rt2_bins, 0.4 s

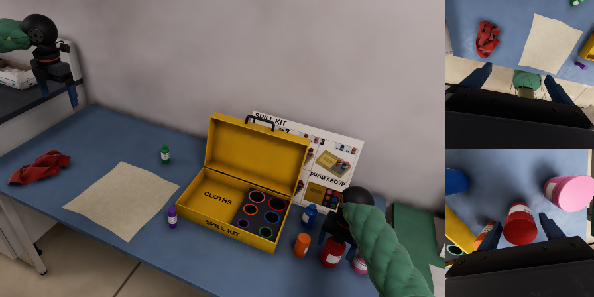R 757 -642 832, 0 0 -100, -18 -98 0, 78. L 678 295 1137, 0 0 -100, 0 -100 0, 110. Base. Camera 84 -507 1634, 74 29 -61, 40 -91 6

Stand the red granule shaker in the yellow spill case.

0 127 128 128 128 128 128 154 128 128 128 128 128 128 0 128 128 128
